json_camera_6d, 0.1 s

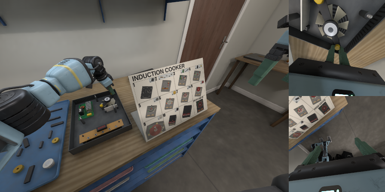R 380 -50 286, 0 76 65, 99 -8 10, 110. L -210 -27 624, 18 62 76, -67 -49 56, 15. Base. Camera 1303, 0 -76 -65
{"right": {"position": [0.380, -0.050, 0.286], "rotation": [-0.128, -0.646, 0.753, 0.992, -0.083, 0.097], "gripper": 0.110}, "left": {"position": [-0.210, -0.027, 0.624], "rotation": [-0.718, 0.614, -0.329, -0.672, -0.486, 0.559], "gripper": 0.015}, "base": [0.000, 0.000, 0.000]}

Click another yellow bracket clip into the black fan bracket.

{"right": {"position": [0.380, -0.050, 0.286], "rotation": [-0.128, -0.646, 0.753, 0.992, -0.083, 0.097], "gripper": 0.110}, "left": {"position": [-0.210, -0.022, 0.627], "rotation": [-0.718, 0.613, -0.331, -0.672, -0.485, 0.560], "gripper": 0.000}, "base": [0.000, 0.000, 0.000]}
